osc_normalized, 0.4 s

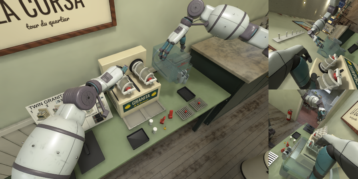R 693 -248 382, 1 -1 -100, -1 100 -1, 119, tips 21 -20 148, 30 137 149, 6 135 152. L 648 145 404, 56 -38 -74, -16 82 -54, 28, tips 24 -24 133, 25 -92 135, 8 -54 92. Base. Camera 189 302 869, 58 -31 -75, -50 -87 -2

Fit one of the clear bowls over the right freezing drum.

[-0.544, 0.146, -0.034, 0.000, 0.000, 0.000, -1.00, 0.000, 0.000, 0.000, 0.000, 0.000, 0.000, 0.000, 0.000, 0.000, 0.000, 0.000, 0.000, 0.000, 0.000, 0.000, 0.52, 0.000, 0.000, 0.000, 0.000, 0.000, 0.000, 0.000, 0.000, 0.000, 0.000, 0.000, 0.000]
